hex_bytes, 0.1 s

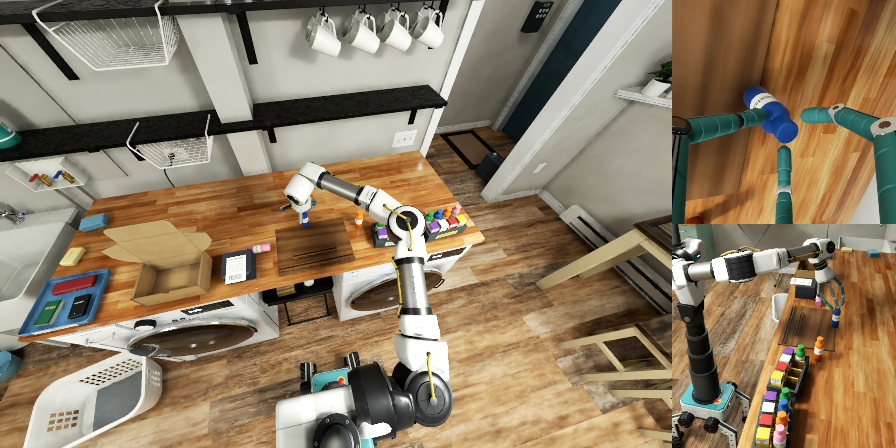R -152 790 655, -10 90 43, 7 -43 90, 39, tips 0 -26 200, 23 13 200, -23 13 200. Camera 1935, 0 80 59, 100 0 0

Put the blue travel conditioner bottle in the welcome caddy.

800800800800800800C67800800800800800800800800800
